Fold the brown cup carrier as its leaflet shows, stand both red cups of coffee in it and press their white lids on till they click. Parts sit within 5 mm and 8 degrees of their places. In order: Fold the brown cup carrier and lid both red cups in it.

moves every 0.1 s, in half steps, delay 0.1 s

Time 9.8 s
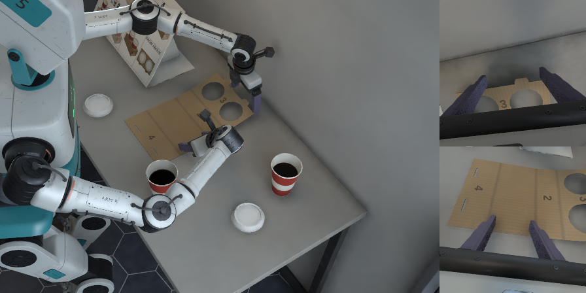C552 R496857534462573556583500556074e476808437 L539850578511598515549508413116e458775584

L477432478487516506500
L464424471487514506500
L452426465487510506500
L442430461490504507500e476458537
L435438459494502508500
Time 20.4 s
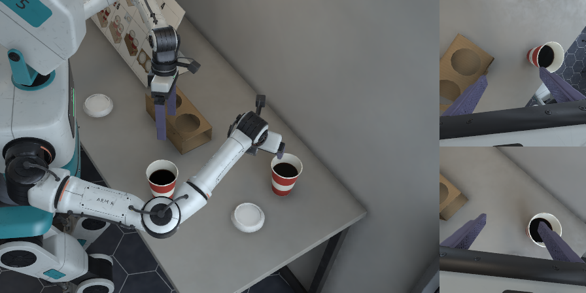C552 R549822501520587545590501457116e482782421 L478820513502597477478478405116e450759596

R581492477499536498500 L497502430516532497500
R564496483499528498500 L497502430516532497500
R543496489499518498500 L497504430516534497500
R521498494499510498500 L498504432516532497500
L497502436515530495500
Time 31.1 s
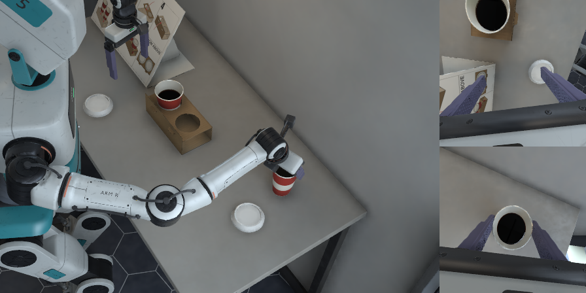C552 R566834496532587538577500436079e483785428 L445823579500600500436500423121e393769631

R485450511502496499497
R468450520500490500500
R453458531500484500500
R434466543500478500500
R422470551500472500500
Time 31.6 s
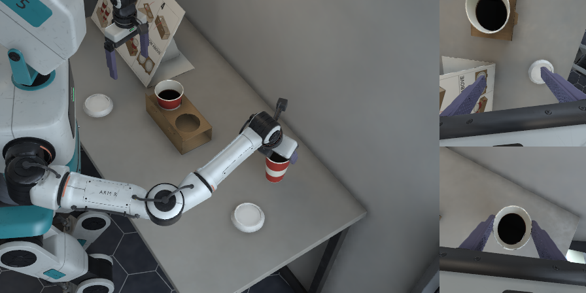C552 R556823503528587542584500445078e483781425 L445823579500600500436500423121e393769631

R415468557500470500497
R413470556501470502500
R413470556501470502500
R413470556500470500500
R413470558502470499500
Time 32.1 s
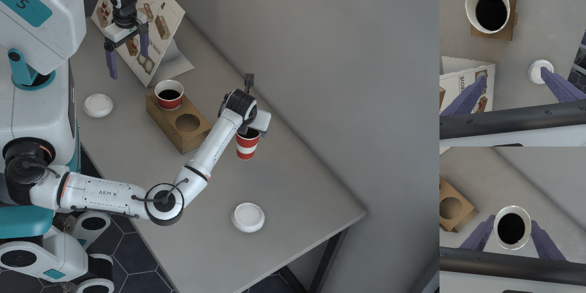C552 R532815518515587547596500470077e483780426 L445823579500600500436500423121e393769631

R413474556501470502500
R411478557501470502500
R409484557500470500500
R413492556500470500500
R416498553501470502500
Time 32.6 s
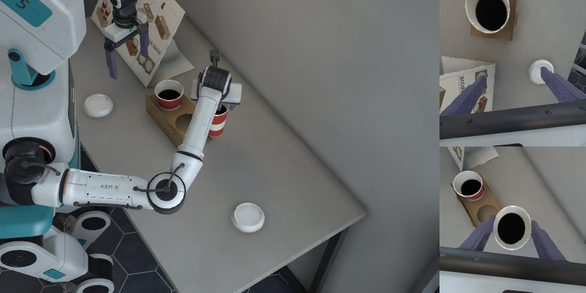C552 R508810534501587550600500498077e484778434 L445823579500600500436500423121e393769631

R424502546501474502500
R436502538500480500500
R452500529500484500500
R467500521502488499500
R481500512
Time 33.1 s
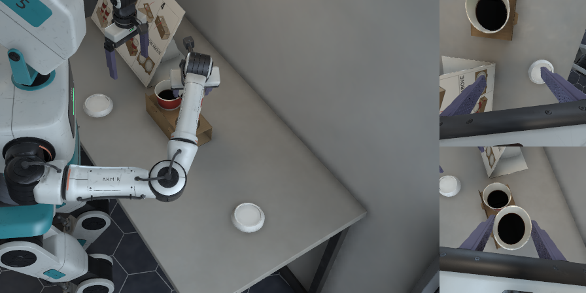C552 R493811543492587549599500516077e484779441 L445823579500600500436500423121e393769631

R493500504500498500500
hold
hold
hold
R499510498502500501500
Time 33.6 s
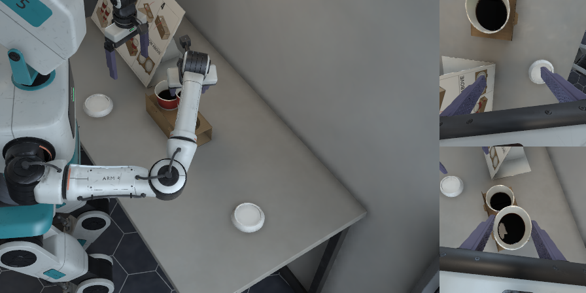C552 R492811544491587549598500517077e484779442 L445823579500600500436500423121e393769631

R499524498504500501500
R501540498504500501500
R500548500504500501500
R500552500
R499554498
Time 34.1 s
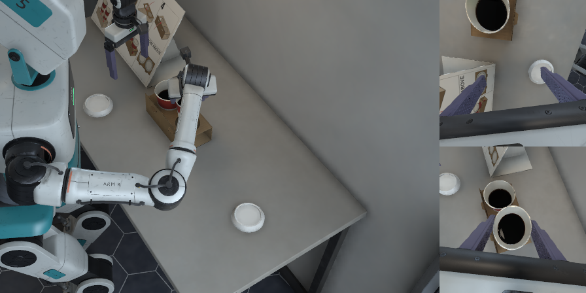C552 R492822544491585552598500517077e483787438 L445823579500600500436500423121e393769631

R500550500
R500544500
R500534500
R500524500
R500516500
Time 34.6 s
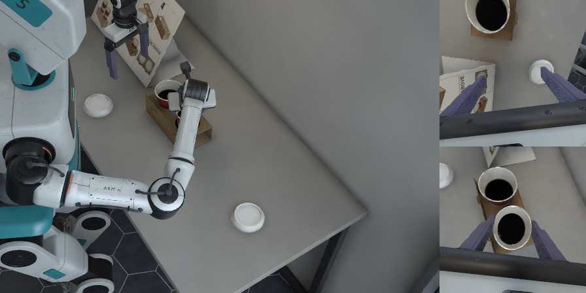C552 R492833544491585552598500517077e482793437 L445823579500600500436500423121e393769631

R499514498500500500533
R499508498
hold
hold
hold
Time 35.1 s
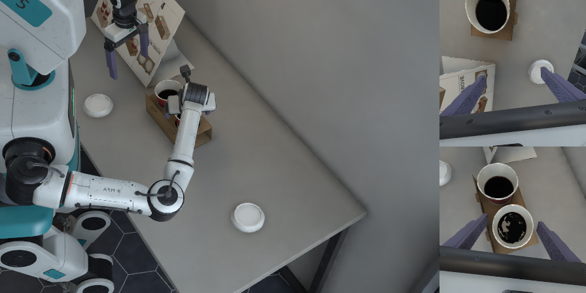C552 R492835544491585552598500517110e482794437 L445823579500600500436500423121e393769631

hold
hold
hold
R500478500
R502456499500500500512
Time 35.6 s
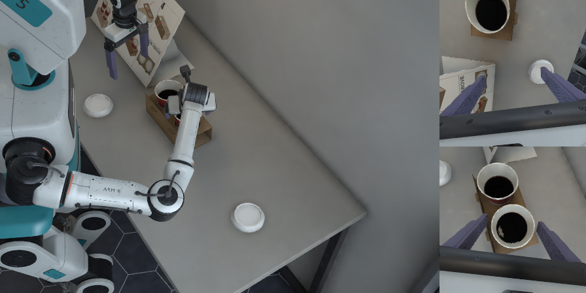C552 R492834544491585552598500517110e482793437 L445823579500600500436500423121e393769631

R506440492498498501500
R513440479496496499500
R527462452491492497500
R544490424486488494500
R554510410483486493500
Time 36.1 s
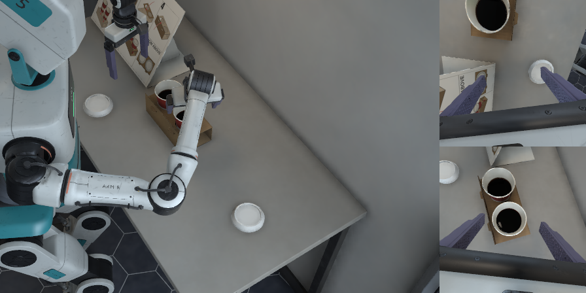C552 R498823534490588546597499523122e483785434 L445823579500600500436500423121e393769631

R557520405481484493500
R557530405481484491500
R555534406481486491500
R555538406481486491500
R557538405481486493500
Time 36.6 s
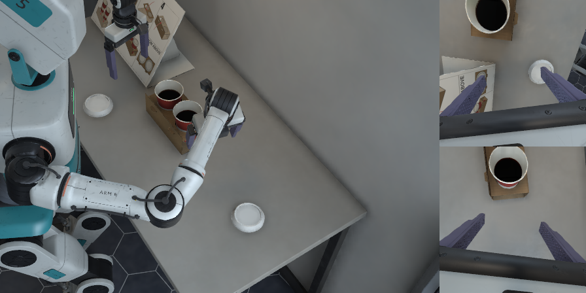C552 R513830508492595529593497537122e483783424 L445823579500600500436500423121e393769631

R557536407481486493500
R557536407481486491500
R557536405481484491500
R557536407481484491500
R556534410481486491500
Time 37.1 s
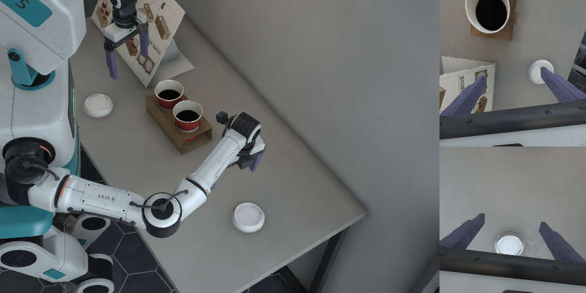C552 R529840482496599511586498551122e482782419 L445823579500600500436500423121e393769631

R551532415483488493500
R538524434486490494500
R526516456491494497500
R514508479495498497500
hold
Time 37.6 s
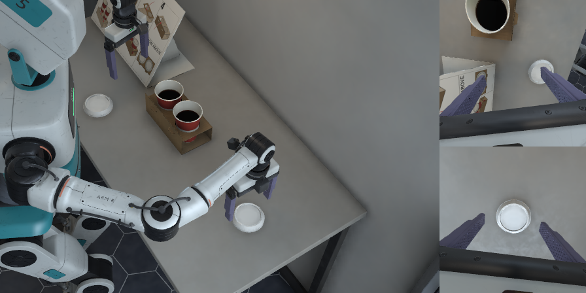C552 R538846467499600501582500557122e482782417 L445823579500600500436500423121e393769631

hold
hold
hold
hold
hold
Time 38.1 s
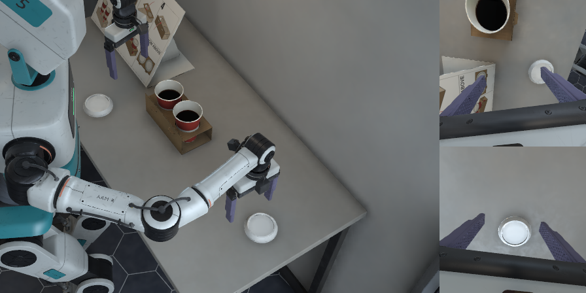C552 R538846467500600500582500557122e482782417 L445823579500600500436500423121e393769631

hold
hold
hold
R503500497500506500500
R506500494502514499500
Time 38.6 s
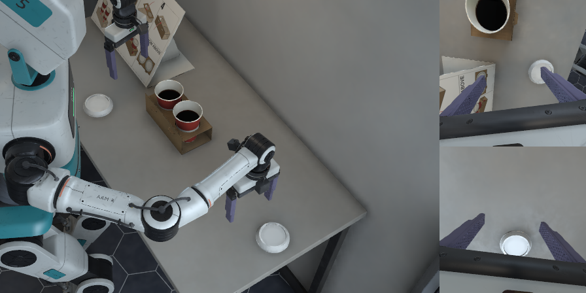C552 R538846467500600500583500556122e482782417 L445823579500600500436500423121e393769631

R510500493502524499500
R512502490504532499500
R514502490504536499500
R515502487504538499500
R515502489504536501500
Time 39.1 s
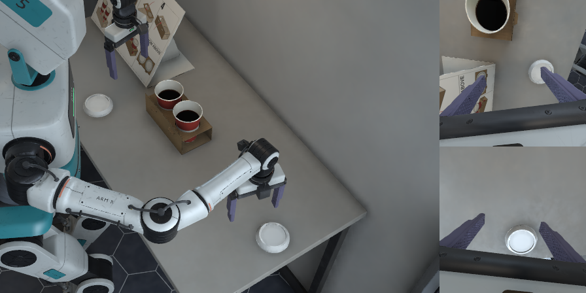C552 R542846464501600503596498529122e481782416 L445823579500600500436500423121e393769631

R515502489504536501500
R515500489504536499500
R515500489502536499500
R515502489502536499500
R515502489504538499500
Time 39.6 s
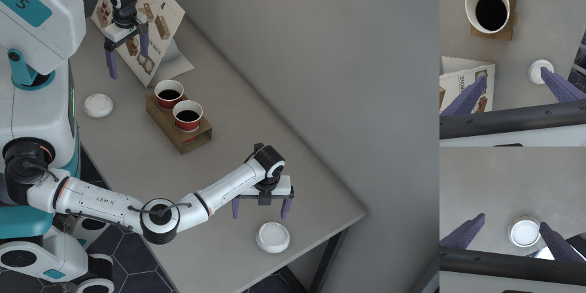C552 R546847461502600506600498495122e481783416 L445823579500600500436500423121e393769631

R515500487504538499500
R515500487504536499500
R515500487504536499500
R515502487504536499500
R515502487504536499500
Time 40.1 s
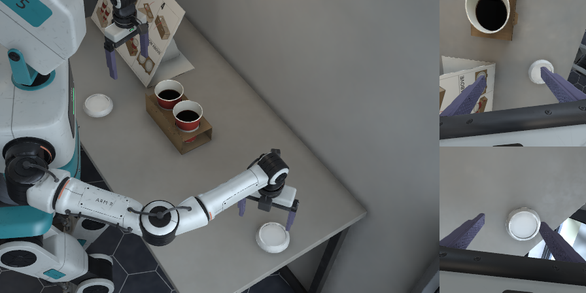C552 R550847458506600508592498461122e481783415 L445823579500600500436500423121e393769631

R515502487502536499500
R517500487502536499500
R517500488504536499500
R517500488504538499500
R515504487504536499500
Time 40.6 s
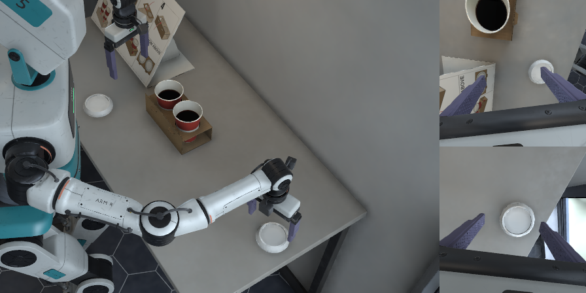C552 R554847454509599508572499431122e481783415 L445823579500600500436500423121e393769631

R512506490502530499500
R510514491502524499500
R507534496502516499500
R503554497
R502552499499502498500
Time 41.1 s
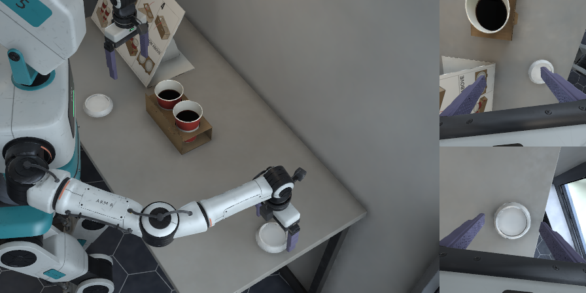C552 R556854452511599508558501418122e481786416 L445823579500600500436500423121e393769631

R500536500
R500516500
hold
hold
R500500500500500500460
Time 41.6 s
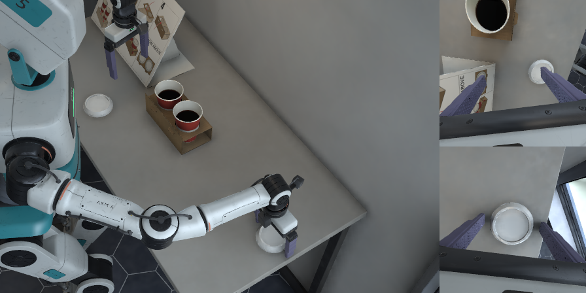C552 R556859452512599508558500418122e480789416 L445823579500600500436500423121e393769631

R500500500500500500460
R500500500500500500460
hold
R500500500500500500469
hold
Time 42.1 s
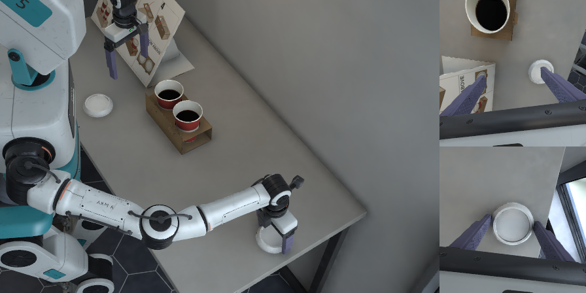C552 R556859452512599508558500418095e480789416 L445823579500600500436500423121e393769631

hold
hold
R499480502
R496460507500498500500
R482446524500492500500
